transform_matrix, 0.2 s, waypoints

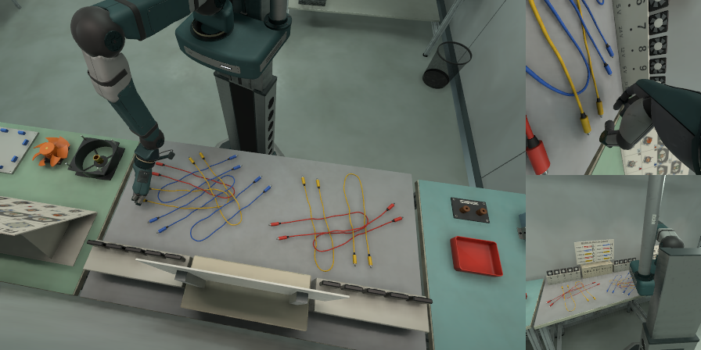R 578 -61 34, 32 -49 -81, 84 54 0, 15, tips 17 26 107, 17 68 108, 6 44 74. Base. Camera 683 533 943, -38 -22 -90, -48 88 -1
matrix: -0.438 0.841 0.318 0.578 0.683 0.541 -0.491 -0.061 -0.585 0.002 -0.811 0.034; gripper: 0.015; thumb: 0.017 0.026 0.107; index: 0.017 0.068 0.108; middle: 0.006 0.044 0.074
base: 0.000 0.000 0.000

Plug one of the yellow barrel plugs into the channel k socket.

matrix: -0.435 0.844 0.312 0.588 0.690 0.536 -0.487 -0.050 -0.578 0.003 -0.816 0.014; gripper: 0.014; thumb: 0.017 0.026 0.106; middle: 0.006 0.044 0.073
